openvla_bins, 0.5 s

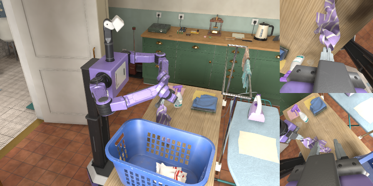R 224 58 1520, 47 38 80, 71 37 -60, 49. L 167 68 1758, 1 85 53, -99 7 -9, 2. Base. Camera 2032, -1 -85 -53

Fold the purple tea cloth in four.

128 128 128 128 128 128 132 150 48 89 128 128 128 0 128 128 128
